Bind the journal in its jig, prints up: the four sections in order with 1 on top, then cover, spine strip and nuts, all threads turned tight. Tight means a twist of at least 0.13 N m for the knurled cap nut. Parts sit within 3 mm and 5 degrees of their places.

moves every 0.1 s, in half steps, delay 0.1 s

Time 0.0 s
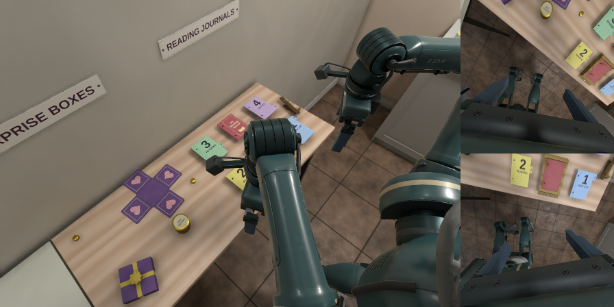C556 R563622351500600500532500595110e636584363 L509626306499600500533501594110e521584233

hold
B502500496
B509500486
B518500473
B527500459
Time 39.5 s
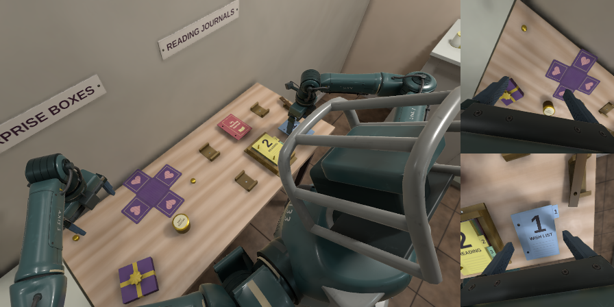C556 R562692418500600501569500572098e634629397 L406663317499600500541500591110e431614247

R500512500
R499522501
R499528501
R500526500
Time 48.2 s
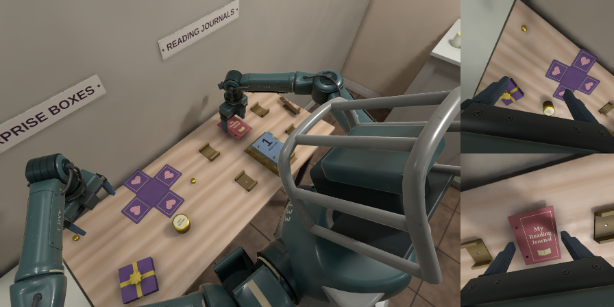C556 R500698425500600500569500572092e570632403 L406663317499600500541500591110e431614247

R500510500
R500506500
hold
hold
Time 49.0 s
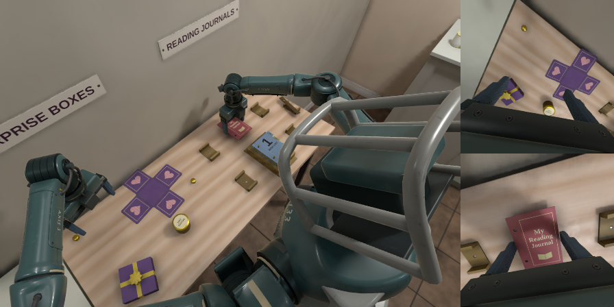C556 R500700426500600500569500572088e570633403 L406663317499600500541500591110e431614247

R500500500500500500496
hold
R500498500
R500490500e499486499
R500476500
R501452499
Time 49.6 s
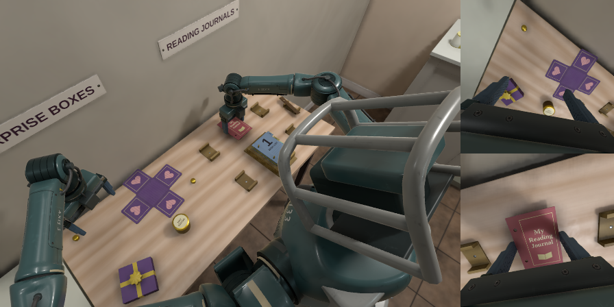C556 R500700425500600500569500572085e570632403 L406663317499600500541500591110e431614247

R507438493
R522440480
R538454464
R556474446
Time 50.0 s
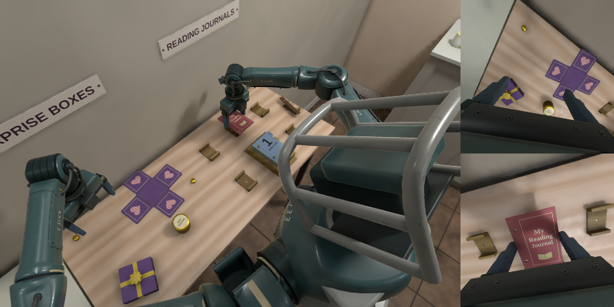C556 R502688423500600501569500572085e574626403 L406663317499600500541500591110e431614247

R570490432
R579498423
R581500420
R579500423e575486498
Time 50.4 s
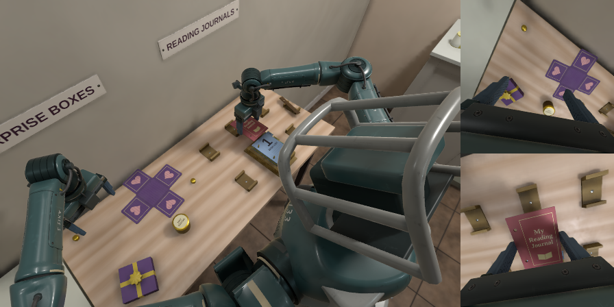C556 R515685410500600501569500572085e590622406 L406663317499600500541500591110e431614247

R574500430
R559502443
R544508459
R524516476
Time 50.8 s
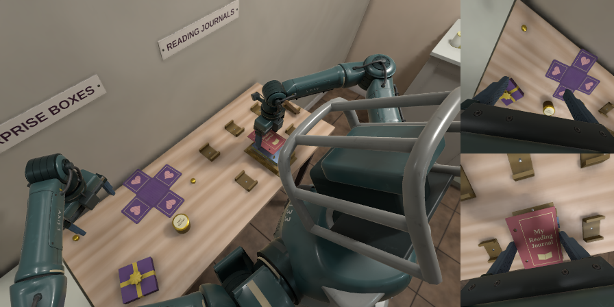C556 R531685395500600501569500572085e604620405 L406663317499600500541500591110e431614247

R511518489
R503514497
hold
hold
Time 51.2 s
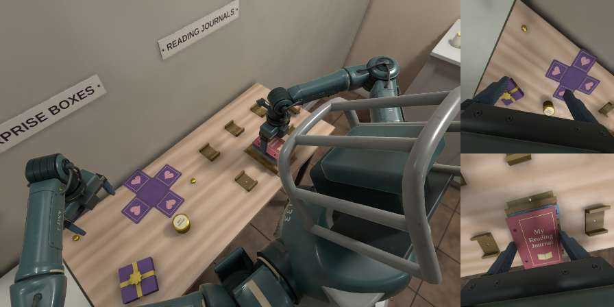C556 R534688392500600500569500572085e607622405 L406663317499600500541500591110e431614247

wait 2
R501502501
R500504503
hold
R499504501
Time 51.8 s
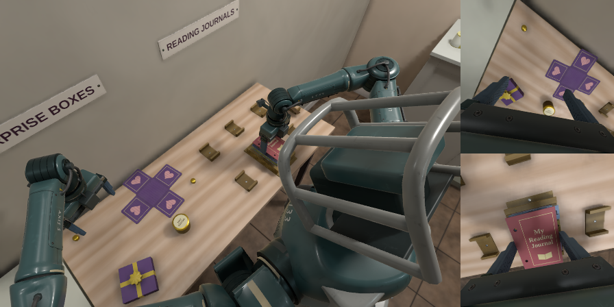C556 R534689392500600500569500572085e607622405 L406663317499600500541500591110e431614247

R501502499
R503502497
hold
R501502501
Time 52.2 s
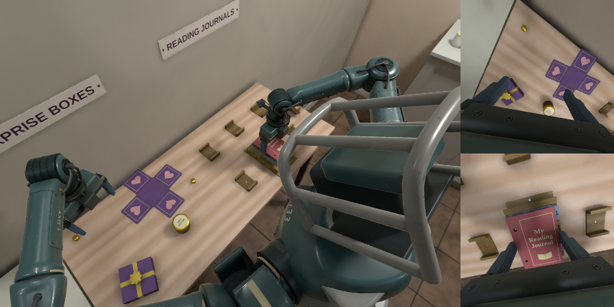C556 R534689392500600500569500572085e607622405 L406663317499600500541500591110e431614247

R500502503
hold
R499504501
R500508500
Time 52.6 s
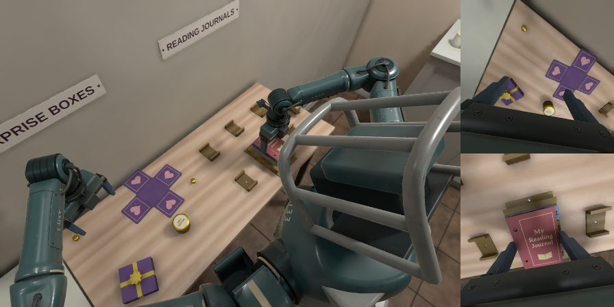C556 R534689393500600500569500572085e607623405 L406663317499600500541500591110e431614247

R500508497
R500506497
R500502500
R500502503
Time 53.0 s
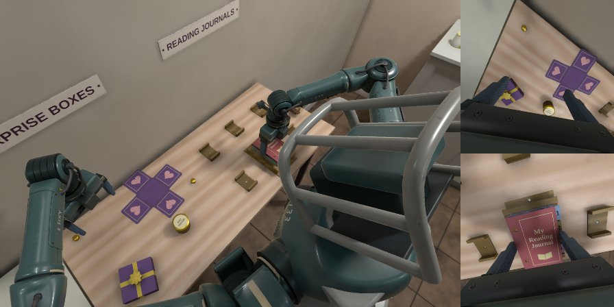C556 R534691392500600500569500572085e607623405 L406663317499600500541500591110e431614247

hold
R499502499
hold
R503502500
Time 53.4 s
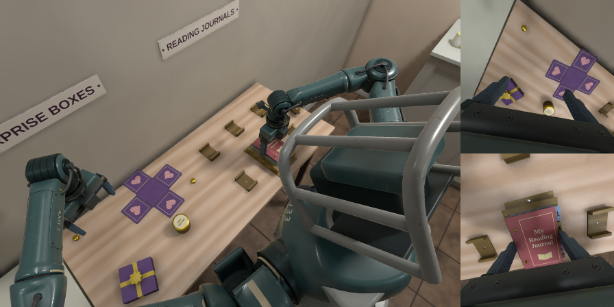C556 R534691393500600500569500572085e606623405 L406663317499600500541500591110e431614247

R501502501
R500504500
hold
hold
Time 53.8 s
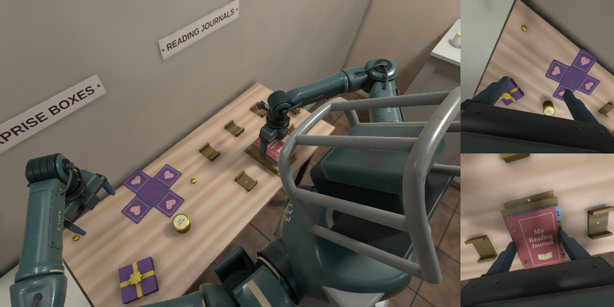C556 R534692392500600500569500572085e607624405 L406663317499600500541500591110e431614247

hold
R500500500500500500510
R500500500500500500508
hold
hold
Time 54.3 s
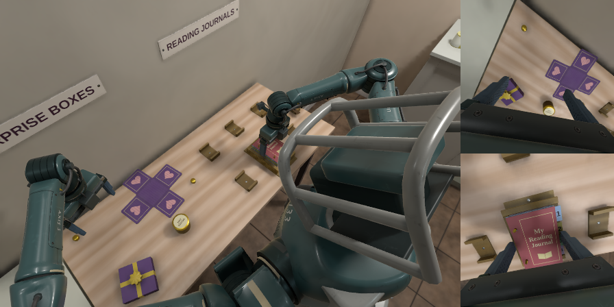C556 R534692392500600500569500572093e606624405 L406663317499600500541500591110e431614247

R500494500
R500486500
R503474506
R507464516500502500500
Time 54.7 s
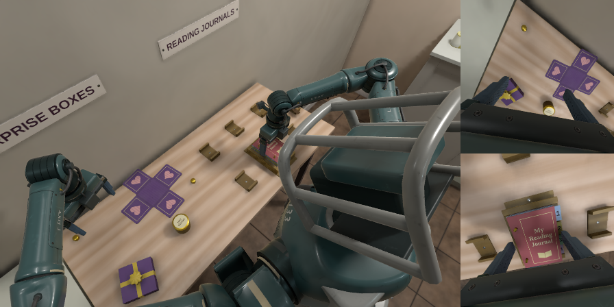C556 R534690392500600500569500572093e607623405 L406663317499600500541500591110e431614247

R514468534500504500460
R523482556500506500460
R533496578500508500460e538504493
R540502590500510500460e540504491
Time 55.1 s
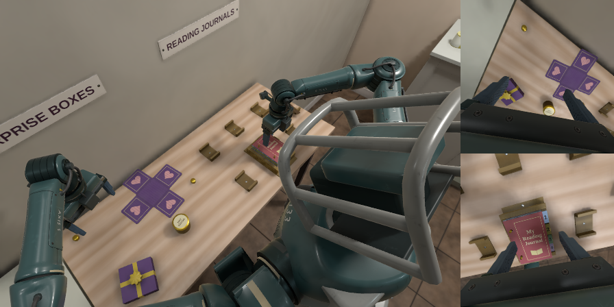C556 R537684399500600500571500570080e611622404 L406663317499600500541500591110e431614247

R542504597500512500460
R542504597500512500500
R543502599501512499500
R542502597501510499500
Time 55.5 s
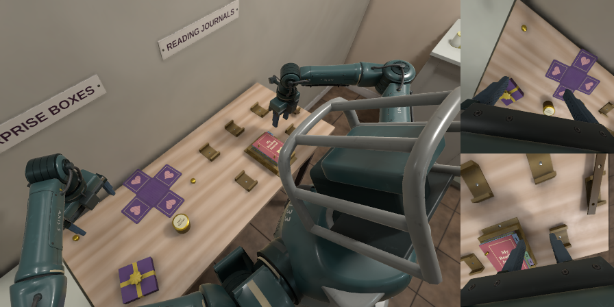C556 R545685419499600500577501564044e618624403 L406663317499600500541500591110e431614247

R542502597500510500500
R542502597500512500500
R539504589501512499500
R535508579501510499500e483502506
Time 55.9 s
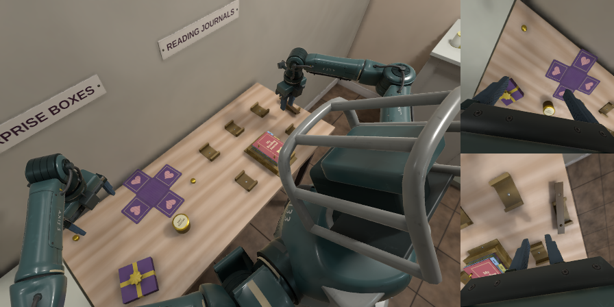C556 R555685440499600499582501558031e619626403 L406663317499600500541500591110e431614247

R525516561e483504506
R516528538501504499500e487508504
R507532518e490510504
R503528508
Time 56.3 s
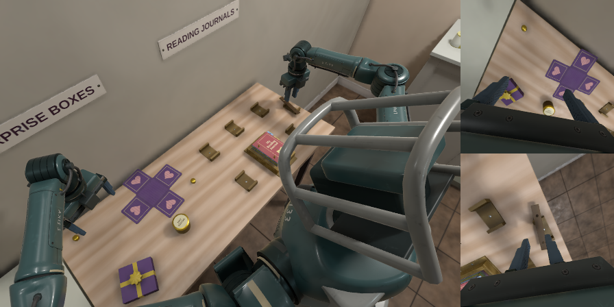C556 R560689453500600500584500554031e616628404 L406663317499600500541500591110e431614247

R500520503
R500508500501500501500
hold
hold
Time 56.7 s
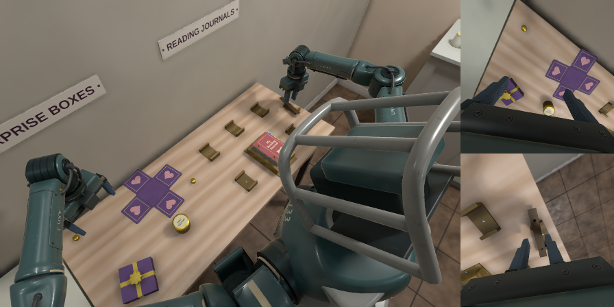C556 R561693454500600500585500553031e615629404 L406663317499600500541500591110e431614247

hold
hold
R501506501500500500496
R503512503
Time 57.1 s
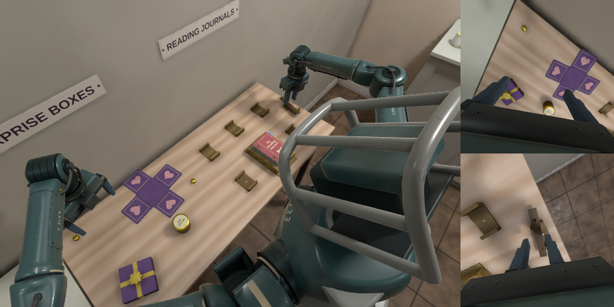C556 R561693454500600501585500553030e616629404 L406663317499600500541500591110e431614247

R503518503500500500496
R501520501
R501520499
R501518499
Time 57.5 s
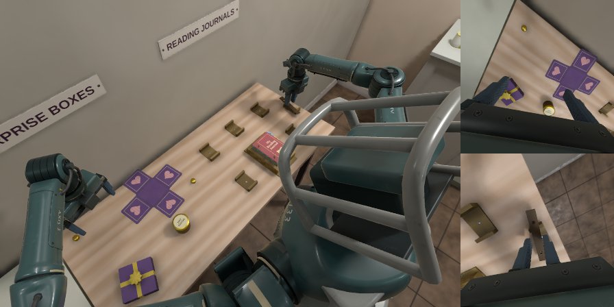C556 R561697455500600501585500553023e616630404 L406663317499600500541500591110e431614247

R500516500
R500514500
hold
hold
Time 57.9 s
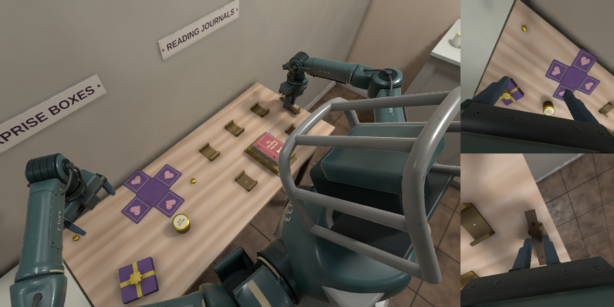C556 R561700454500600501585500553023e616632405 L406663317499600500541500591110e431614247

hold
R500500500500500500496
hold
R500500500500500500496
hold
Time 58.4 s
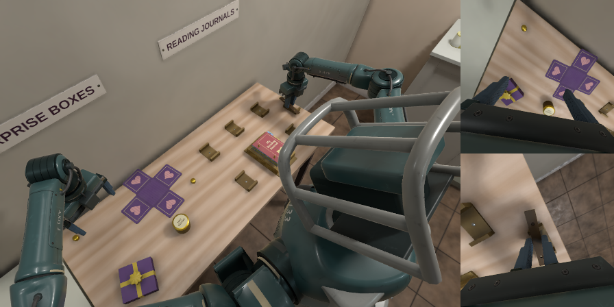C556 R561700454500600501585500553019e616632405 L406663317499600500541500591110e431614247

R500500500500500500496
hold
R500494500
R500486500
R500468500
R499450499
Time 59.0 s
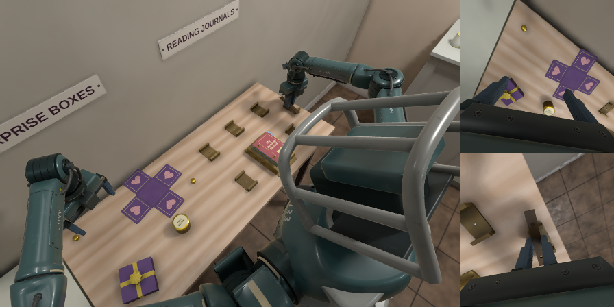C556 R561699454500600501585500553017e616631405 L406663317499600500541500591110e431614247

R494440489
R486444472499498499500
R476460451500494500500
R464480428500492500500
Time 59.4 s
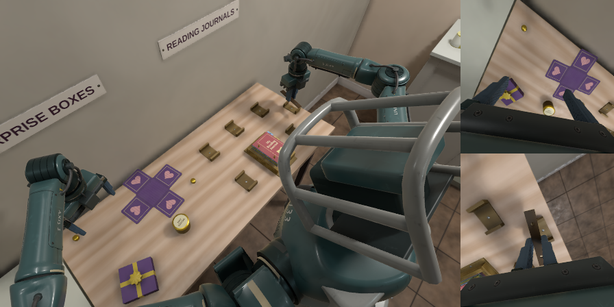C556 R560688452500600500584500554017e617627404 L406663317499600500541500591110e431614247

R460494413500492500500e511486494
R457498407499490501500
R454500404497490500500
R454500404497490500500
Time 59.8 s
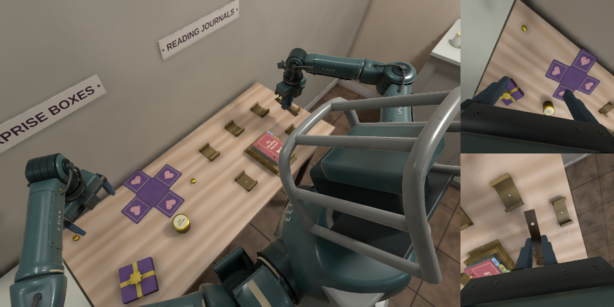C556 R552685435500600501581499559017e619625403 L406663317499600500541500591110e431614247

R454498404500490500500
R454498404500490500500
R453500403499490501500e466484506
R453500403499490501500
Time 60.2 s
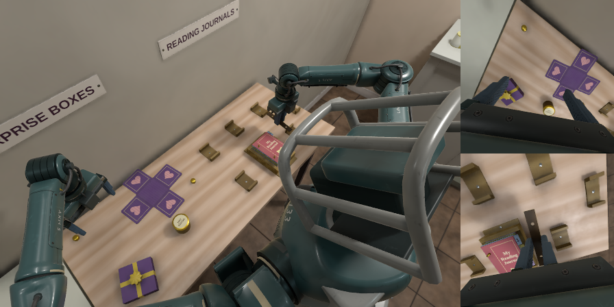C556 R542685414500600501576499565017e616624404 L406663317499600500541500591110e431614247

R457500407499490501500
R458500411499490501500
R464502425500492500500
R473506445500494500500
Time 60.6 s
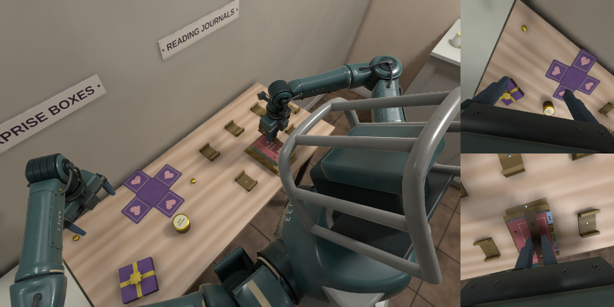C556 R533685394500600500571500570017e606621405 L406663317499600500541500591110e431614247

R483512466
R491516483
R497514494
hold
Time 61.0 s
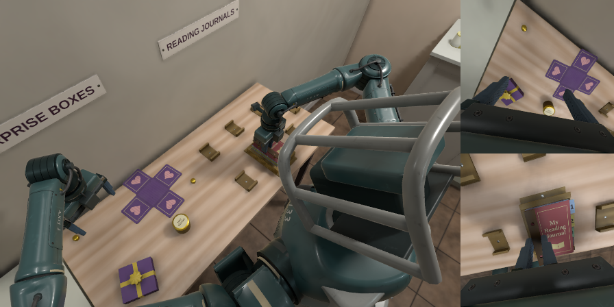C556 R529687386500600500569500572017e600621406 L406663317499600500541500591110e431614247

R500502500500498500500
hold
hold
hold
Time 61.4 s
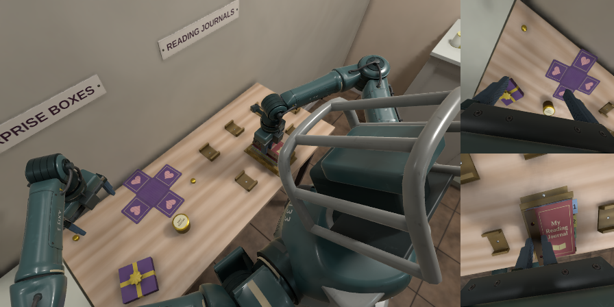C556 R529688386500600500569500573017e600621406 L406663317499600500541500591110e431614247

R503502503
R503506503
hold
R500504500
R501504499
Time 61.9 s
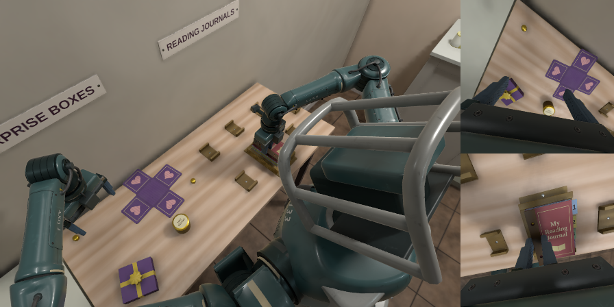C556 R529689386500600500569500573017e600622406 L406663317499600500541500591110e431614247

hold
hold
R501500501
hold
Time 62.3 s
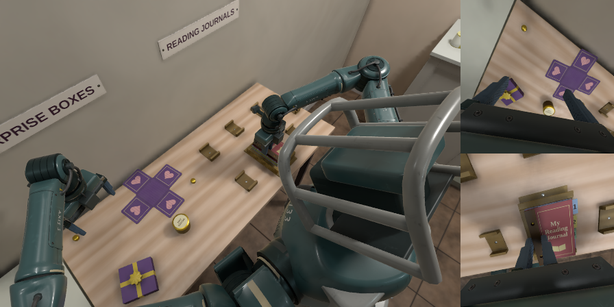C556 R529689386500600500569500573017e600622406 L406663317499600500541500591110e431614247

R500502503
R499506501e496492499
R499508499e497496500
R500506497
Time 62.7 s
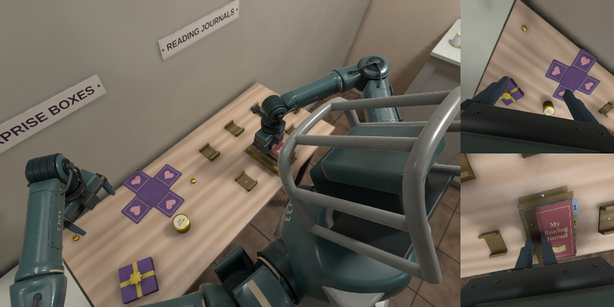C556 R529690386500600500569500573017e600622406 L406663317499600500541500591110e431614247

R500504497
R500502500
R500502503
R500502503
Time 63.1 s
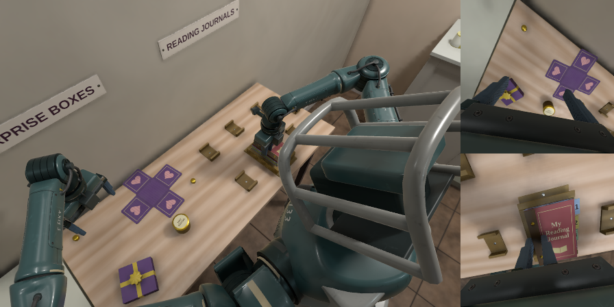C556 R529691386500600500569500573017e600622406 L406663317499600500541500591110e431614247

R499502501
R500502500
R501502499
hold
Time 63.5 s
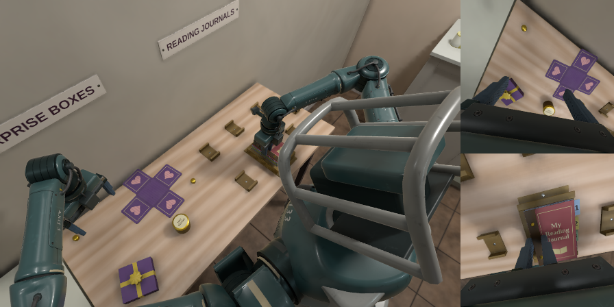C556 R529691386500600500569500573017e600622406 L406663317499600500541500591110e431614247

R500502500
hold
hold
R500502500
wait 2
R500502500500500500512 L489504500504500510460
R500500500 L473512499510502521460
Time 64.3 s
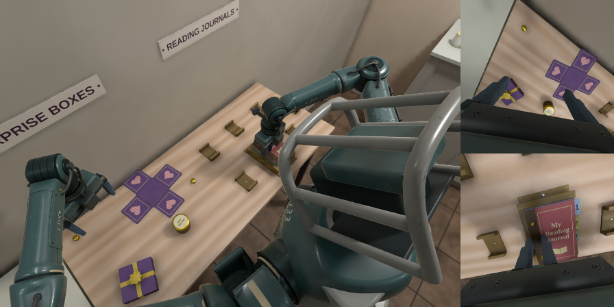C556 R529691386500600500569500573018e600622406 L405663317498600500541500591110e431614247

R500492500 L450522496513502527460e498530470
R500478500 L432532492512504525460e496536479
R499454501 L419542491507504516460e496528490
R501438504500502500500 L414546488503504506460e494514509
